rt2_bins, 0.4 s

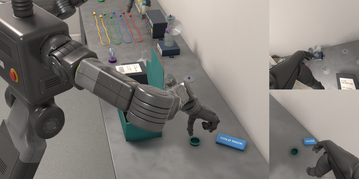R 379 -462 131, 0 1 -100, 94 -34 0, 60, tips 15 10 125, 24 84 125, 6 84 125, -10 40 66, -22 39 60. L 605 127 355, 0 0 -100, -100 0 0, 96, tips 15 12 123, 24 -105 124, 6 -106 125, -10 -40 66, -21 -39 60. Base. Camera -476 -1077 1009, 54 62 -57, 75 -66 0

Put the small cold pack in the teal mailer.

0 126 130 129 127 127 128 95 128 128 128 128 128 128 128 128 128 128 128 128 128 128 128 126 130 129 127 128 128 0 128 128 128 128 128 128 128 128 128 128 128 128 128 128 128 127 129 128
